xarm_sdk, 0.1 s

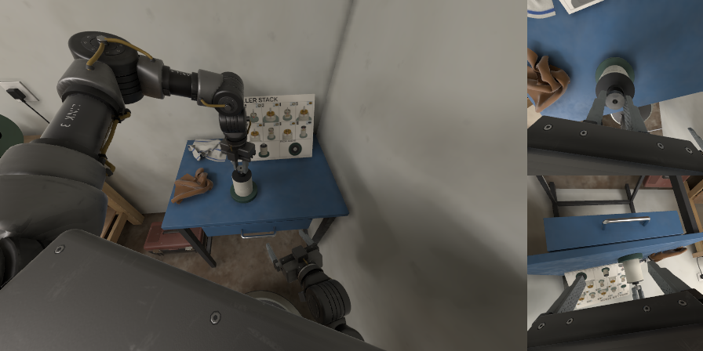R 346 19 870, 67 57 -47, -65 76 0, 110. L 528 245 958, 0 0 -100, -12 -99 0, 30. Base. Head 18 50. Camera 123 24 1455, 61 20 -77, 31 -95 0
right.set_servo_cartesian([345.7, 19.3, 869.8, 179.5, 62.0, -140.1])
right.set_gripper_position(850)
left.set_servo_cartesian([527.9, 245.2, 958.1, 179.7, 0.0, -6.9])
left.set_gripper_position(235)
base.move(0.0, 0.0, 0.0)
head.move(17.9, 50.1)

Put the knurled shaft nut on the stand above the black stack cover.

right.set_servo_cartesian([345.7, 19.1, 869.7, 179.5, 62.0, -140.1])
left.set_servo_cartesian([528.0, 245.3, 957.0, 179.7, 0.0, -6.9])
left.set_gripper_position(190)
base.move(0.1, 0.0, 0.0)
